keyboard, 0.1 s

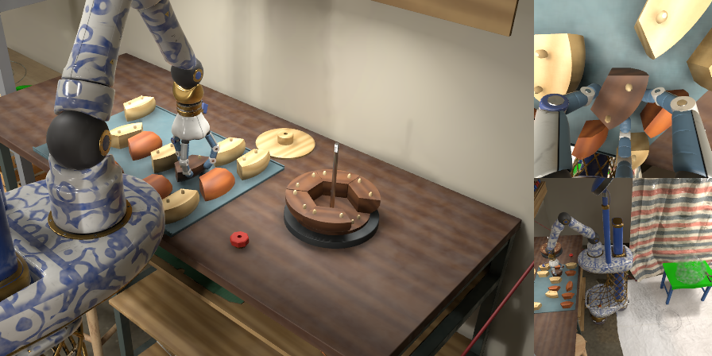R -175 871 1405, 0 100 0, 71 0 -71, 57, tips 0 -43 147, 27 20 145, -27 20 145. Base. Camera 918, 1 54 84, 100 -1 0

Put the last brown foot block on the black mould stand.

> x16 index 2 0 0 middle -2 -1 0
